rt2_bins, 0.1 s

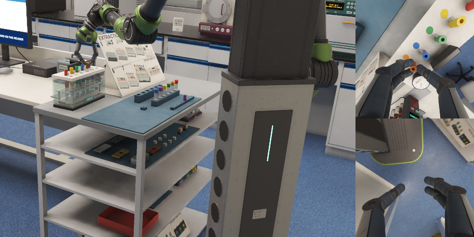R 151 -223 713, 0 0 -100, 100 0 0, 39, tips 0 -29 145, 12 28 147, -12 28 147. L 668 426 1028, 0 0 -100, 10 99 0, 4, tips 0 11 145, 12 -10 147, -12 -10 147. Base. Camera -1176 649 1435, 89 -32 -33, -31 -95 7

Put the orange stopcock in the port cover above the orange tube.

0 128 128 128 128 128 128 175 128 128 128 128 128 128 128 128 128 128 128 128 128 128 128 252 128 128 128 128 128 128 128 128 128 128 128 128
